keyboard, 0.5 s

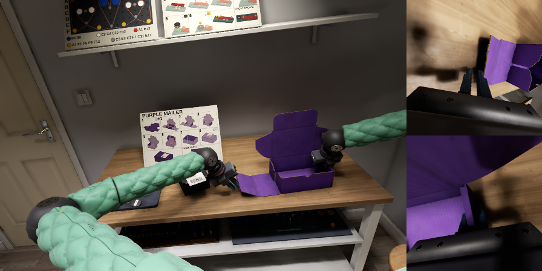R 449 650 839, -2 92 40, 100 -1 7, 9. L 63 645 767, 51 84 19, 86 -51 -4, 12. Base. Camera 675, -5 45 89, 99 11 0

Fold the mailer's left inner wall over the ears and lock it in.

R> x1 L> d38 r16 w18 i3 e3 l13
